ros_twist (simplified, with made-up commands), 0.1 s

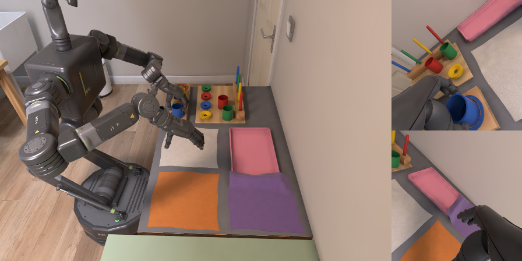R 531 -263 211, 0 0 -100, 97 26 0, 96, tips 15 -12 123, 21 106 124, 4 106 125, -13 107 122, -28 104 102. L 419 131 64, -1 0 -100, -98 -17 1, 46, tips 14 -15 124, 24 -77 125, 6 -76 125, -10 -42 56, -22 -42 51. Base. Camera 696 -934 891, -13 73 -67, 99 14 -4

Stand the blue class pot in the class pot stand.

right_twist: {linear: {x: 0.000, y: 0.000, z: 0.000}, angular: {x: 0.00, y: 0.00, z: 0.00}}
right_gripper: {position: 0.096}
right_thumb: {thumb_x: 0.000, thumb_y: 0.000, thumb_z: 0.000}
right_index: {index_x: 0.000, index_y: 0.000, index_z: 0.000}
right_middle: {middle_x: 0.000, middle_y: 0.000, middle_z: 0.000}
right_ring: {ring_x: 0.000, ring_y: 0.000, ring_z: 0.000}
right_little: {little_x: 0.000, little_y: 0.000, little_z: 0.000}
left_twist: {linear: {x: 0.002, y: -0.005, z: -0.018}, angular: {x: 0.00, y: 0.00, z: 0.00}}
left_gripper: {position: 0.032}
left_thumb: {thumb_x: 0.000, thumb_y: 0.000, thumb_z: 0.000}
left_index: {index_x: 0.000, index_y: 0.000, index_z: 0.000}
left_middle: {middle_x: 0.000, middle_y: 0.000, middle_z: 0.000}
left_ring: {ring_x: 0.000, ring_y: 0.000, ring_z: 0.000}
left_little: {little_x: 0.000, little_y: 0.000, little_z: 0.000}
cmd_vel: {linear: {x: 0.000, y: 0.000}, angular: {z: 0.00}}
